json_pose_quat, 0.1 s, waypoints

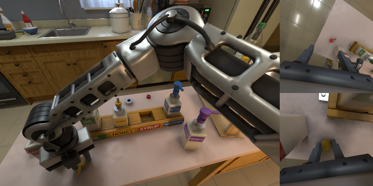R 301 134 21, 0 0 -100, 35 -94 0, 32. L 400 360 254, 0 0 -100, 26 -97 0, 72. Base. Camera 123 -18 424, 75 -16 -64, -21 -98 0
{"right": {"position": [0.301, 0.134, 0.021], "rotation": [0.002, 0.984, 0.178, 0.001], "gripper": 0.032}, "left": {"position": [0.400, 0.360, 0.254], "rotation": [0.000, -0.992, -0.129, 0.000], "gripper": 0.072}, "base": [0.000, 0.000, 0.000]}

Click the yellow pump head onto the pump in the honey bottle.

{"right": {"position": [0.301, 0.134, 0.022], "rotation": [0.000, 0.985, 0.175, 0.002], "gripper": 0.018}, "left": {"position": [0.400, 0.360, 0.255]}}
